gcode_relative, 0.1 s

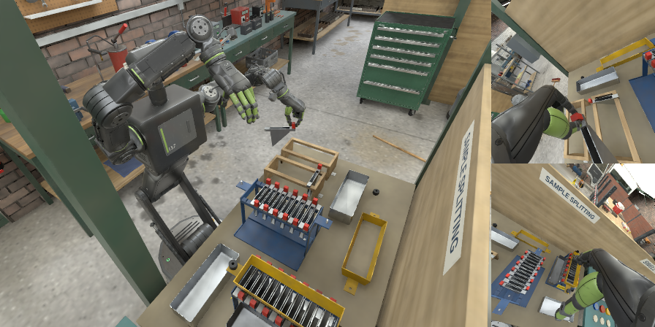R 428 9 624, 0 0 -100, 100 0 0, 96, tips 15 -12 123, 21 106 124, 4 106 125, -13 107 122, -28 104 102. L 389 399 351, 0 0 -100, -89 -46 0, 3, tips 15 -33 125, 16 -57 125, 6 -45 63, -10 -43 56, -22 -42 51. Base. Camera 892 -489 1024, -50 55 -67, 77 64 -5

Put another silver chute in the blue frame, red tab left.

T2 G91 G1 X5.0 Y-19.7 Z2.3 A0.2 B0.1 C-5.9 S0.0
